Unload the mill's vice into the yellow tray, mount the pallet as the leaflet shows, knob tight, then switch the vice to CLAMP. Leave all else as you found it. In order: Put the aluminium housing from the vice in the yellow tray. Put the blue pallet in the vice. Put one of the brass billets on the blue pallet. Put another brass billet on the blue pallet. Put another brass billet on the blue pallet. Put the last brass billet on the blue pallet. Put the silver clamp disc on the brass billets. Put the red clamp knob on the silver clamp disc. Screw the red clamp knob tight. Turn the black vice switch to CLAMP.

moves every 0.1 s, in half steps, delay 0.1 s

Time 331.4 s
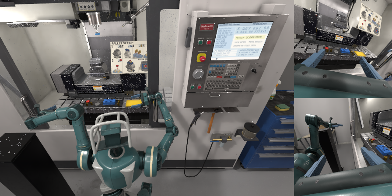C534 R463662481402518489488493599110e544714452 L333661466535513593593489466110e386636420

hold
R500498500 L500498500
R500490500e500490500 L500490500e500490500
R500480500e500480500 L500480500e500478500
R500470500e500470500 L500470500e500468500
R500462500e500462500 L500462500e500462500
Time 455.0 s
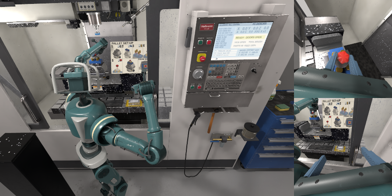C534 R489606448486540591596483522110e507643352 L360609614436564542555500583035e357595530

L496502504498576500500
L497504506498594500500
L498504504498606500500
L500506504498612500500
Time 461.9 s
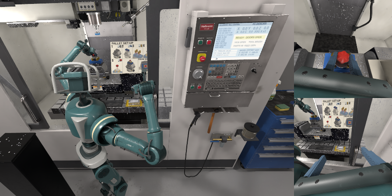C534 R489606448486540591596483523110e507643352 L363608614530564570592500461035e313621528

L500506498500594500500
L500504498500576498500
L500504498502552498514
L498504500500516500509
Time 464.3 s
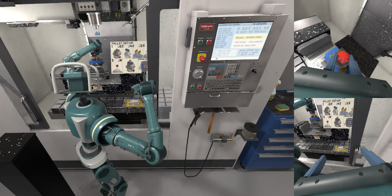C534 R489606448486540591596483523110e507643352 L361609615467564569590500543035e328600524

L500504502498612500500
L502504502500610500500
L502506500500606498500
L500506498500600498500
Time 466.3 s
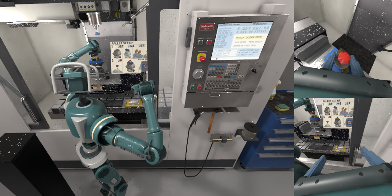C534 R489606448486540591596483522110e507643352 L360609614450564558576500565044e347595528

L502500496500444500500
L500500496500466500500
L498500498502484500500
L498500500
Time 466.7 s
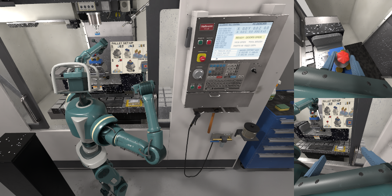C534 R489606448486540591596483522110e507643352 L360609614432564536547500588044e362598533

hold
hold
L500500502498516500480e467496493
L498500502498534500500
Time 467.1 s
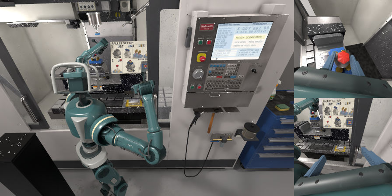C534 R489606448486540591596483522110e507643352 L360609614432564536547500588044e360597532

L496500504500554498500
L498500504500572500500
L498502504500588500500
L498502504498596498500
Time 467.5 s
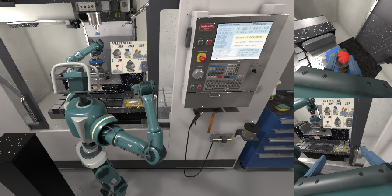C534 R489606448486540591596483523110e507643352 L361609615455564562581500559034e335598525

L500504504498598498500e380584495
L500504502498598498500
L500504502498592500500
L500504500498584500500
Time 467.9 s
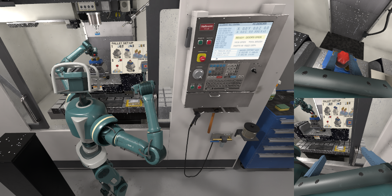C534 R489606448486540591596483523110e507643352 L362609615508564576599500490034e315615526

L498504500500564498500
L498504500500542498514
L496504502498508500510
L494502501498476500500
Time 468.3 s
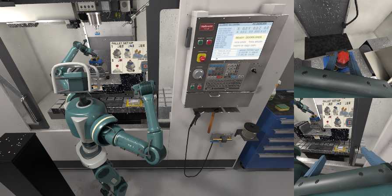C534 R489606448486540591596483523110e507643352 L362609614537564568588500452042e313621528

L498500502500446500500
L498500500500426500500e523448486
L496500500500412502500
L494498499500402502500
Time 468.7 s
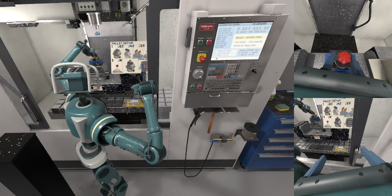C534 R489606448486540591596483522110e507643352 L362609615506565576600500493044e318611525

L494496499502400500500
L498498498502402500500
L498500496500408500500
L500500496500418500500
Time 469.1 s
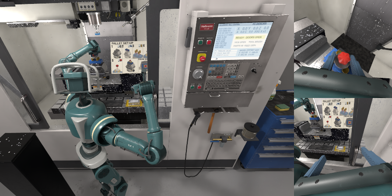C534 R489606448486540591596483522110e507643352 L360609615453564560579501561044e345595527

L500498496502436500500
L500500496502458500500
L498500498500478500500
hold
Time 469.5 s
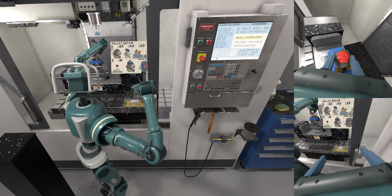C534 R489606448486540591596483522110e507643352 L360609614432564536547500588044e362598533

hold
hold
hold
L500500502500516500480
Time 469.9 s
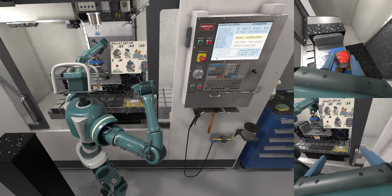C534 R489606448486540591596483522110e507643352 L360609614432564535546500589044e363598533

L500500502500532500500e431486481
L496500502500552500500
L498500504500572498500
L498502504500586498500
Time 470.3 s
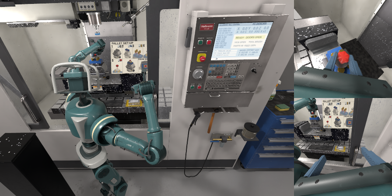C534 R489606448486540591596483523110e507643352 L361609614449564558575500566035e343596527

L498502504498594500500
L500502502498590500500
L500504498498582500500
L498504498500566500500
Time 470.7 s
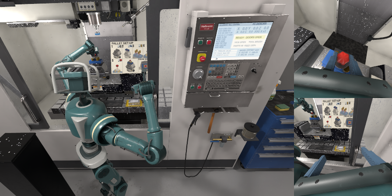C534 R489606448486540591596483523110e507643352 L362609615494564577600499508035e320608524

L498504498500546500500
L496502498498526502500
hold
hold
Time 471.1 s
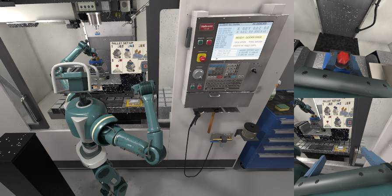C534 R489606448486540591596483522110e507643352 L363609615510564576599500487035e315614525

hold
L494502499500516500500
L496504500500532500500
L496504500498546500500
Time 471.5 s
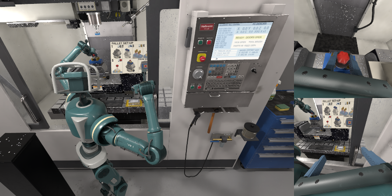C534 R489606448486540591596483522110e507643352 L363609615518563575597500477035e314617526

L496504498498554500500
L496502500500548500500
L496502500500538500500
L496502500500522502500
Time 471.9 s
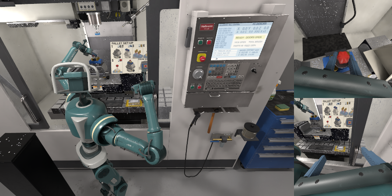C534 R489606448486540591596483522110e507643352 L363609614541564565585500447035e313622528

hold
hold
L494502499500504500514
L494502499500504500512
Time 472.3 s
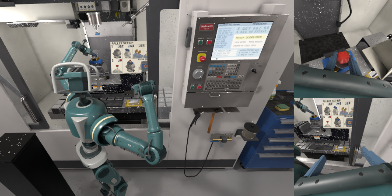C534 R489606448486540591596483522110e507643352 L363609614543564564583500444039e313622528

hold
hold
L500498500
L493484489
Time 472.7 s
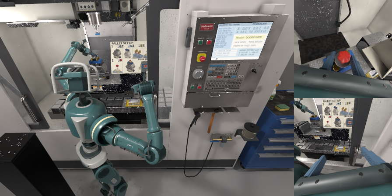C534 R489606448486540591596483522110e507643352 L362609614544564563582500443046e313622528

L486470475
L486468453e489504491
L491476431
L492486415
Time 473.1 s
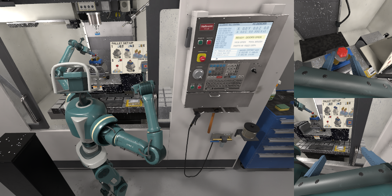C534 R489606448486540591596483522110e507643352 L360603605544563564582500443046e310623526

L493492403500502500500
L496496399
L498496399500502498500
L498496399
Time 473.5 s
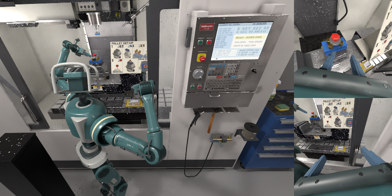C534 R489606448486540591596483523110e507643352 L358601584545562564582500442046e305633525

L497496405
L497496423500502500500
L499498444e488498483
L499500472
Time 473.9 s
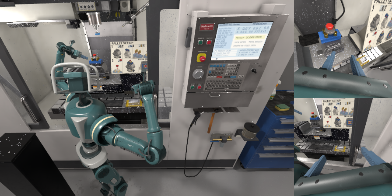C534 R489606448486540591596483522110e507643352 L357600567546561564581500442046e304635524

L499500490
hold
hold
E494499
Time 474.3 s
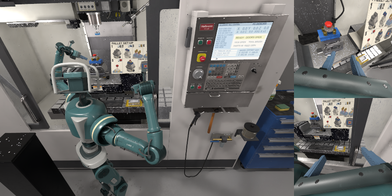C534 R489606448486540591596483522110e507643352 L357600566546561564581500442046e303635523

E475494
E446486
E413478
E383470
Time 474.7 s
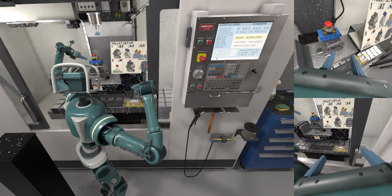C534 R489606448486540591596483522110e507643352 L357600566546562564581500442046e303635523

E360464
E346460
E342459
E349461
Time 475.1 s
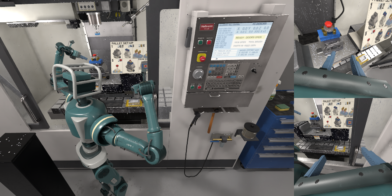C534 R489606448486540591596483522110e507643352 L357600566546562564581500442046e303635523

E365466
E390472
E422480
hold
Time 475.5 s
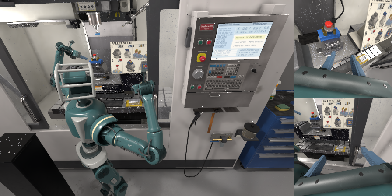C534 R489606448486540591596483522110e507643352 L357600566546562564581500442046e303635523

hold
hold
hold
hold
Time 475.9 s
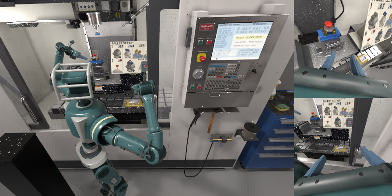C534 R489606448486540591596483522110e507643352 L357600566546562564581500442046e303635523

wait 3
B501498501
B502494502
B503491504
B505488505
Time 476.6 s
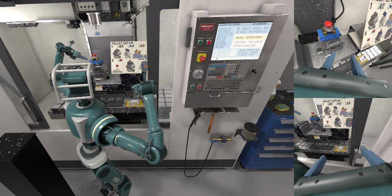C534 R491606448485540591596483523110e509643352 L358600565546562564581500442046e304635521

B506485506
B507482507
B508479508
B509476509
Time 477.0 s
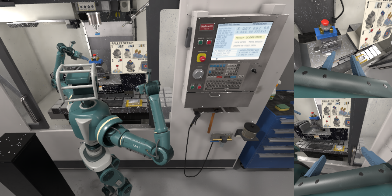C534 R498606446484540590595483525110e518643351 L363600561544561565583500444046e310635516

B511473510
B512472512
B512470513
B513467513
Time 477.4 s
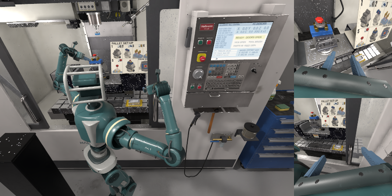C534 R509606444480540590594483528110e532643350 L370600554542562567585500447046e318635508

B514465513
B514464514
B515463515
B515463515
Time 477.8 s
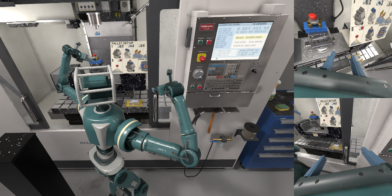C534 R523606442477540589593483532110e551643349 L380600546539561568587500450046e330635498

B516462516
B516461516
B516460516
B516460515
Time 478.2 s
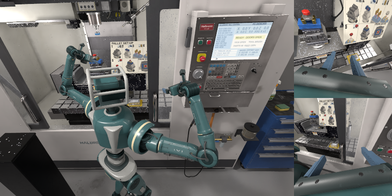C534 R539606441472540588591483537110e571643349 L391600538536561570589500454046e343635487

B516461515
B515462515
B515462515
B515463515
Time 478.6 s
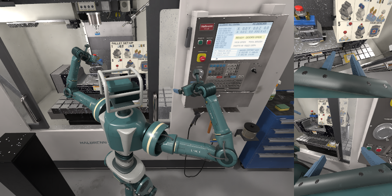C534 R554606440469540586590483541110e590643349 L402600530533561572591500458046e357635477

B514465514
B513468513
B512469513
B511471512
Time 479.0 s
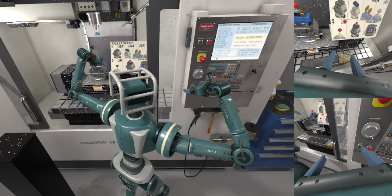C534 R568606440465540585588483544110e607643351 L412600524530561573593500462046e369635469

B511473511
B510476509
B508479508
B507482507
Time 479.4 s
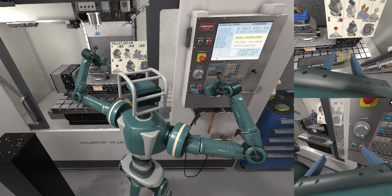C534 R578606441463540584587483547110e620643352 L420600520528562574594500465046e378635464

B506485506
B505488505
B504491504
B502494502
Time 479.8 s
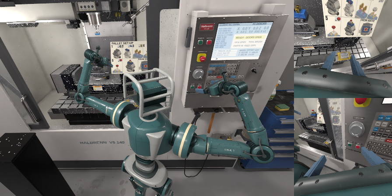C534 R583606441461540583586483548110e626643354 L424600518526562574594500466046e383635461

hold
hold
hold
hold
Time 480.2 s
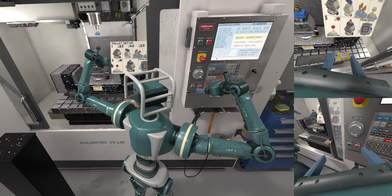C534 R583606441461540583586483548110e627643353 L424600517526561574594500466046e383635461

hold
hold
hold
hold
R525498501504502498460
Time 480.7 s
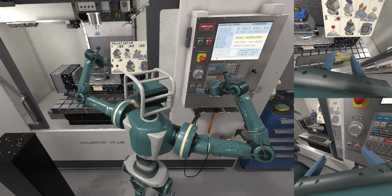C534 R583606441461540583586483548110e627643353 L424600517526562574594500466046e383635461

R553496505509506494460
R580494507513508490460
R596494508515510488460
R605494508516512486460
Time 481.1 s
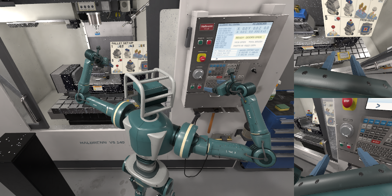C534 R599605442468535588587473542080e625646348 L424600517527561574594500466046e384635461

R607492509516512486460
R609492510517512487463
R607492509518512485500
R605492508517512484500
